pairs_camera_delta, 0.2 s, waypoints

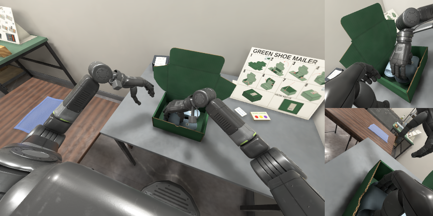R 55 57 672, -3 61 79, -94 -29 20, 49, tips 14 11 124, 21 75 126, 4 74 125, -13 76 122, -28 88 110. L -80 -45 615, 26 69 67, -80 55 -25, 57, tips 15 -11 124, 21 -83 125, 4 -83 125, -13 -83 122, -28 -85 109. Base. Head 20 51. Camera 625, -1 -61 -79

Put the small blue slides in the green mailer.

R: position x=+0 y=+7 z=+10 rotation rx=+0.2 ry=+0.1 rz=+0.0 grip=-15 thumb thumb_x=-1 thumb_y=+21 thumb_z=-2 index index_x=-1 index_y=-14 index_z=-3 middle middle_x=+0 middle_y=-8 middle_z=-2 ring ring_x=+0 ring_y=-4 ring_z=-1 little little_x=+0 little_y=+1 little_z=+0 | L: position x=+0 y=+0 z=+0 rotation rx=+0.1 ry=+0.0 rz=+0.0 grip=+1 thumb thumb_x=+0 thumb_y=-1 thumb_z=+0 index index_x=+0 index_y=+0 index_z=+0 middle middle_x=+0 middle_y=+0 middle_z=+0 ring ring_x=+0 ring_y=-1 ring_z=-1 little little_x=+0 little_y=-1 little_z=+1 | head pan=+0.1 tilt=-0.1
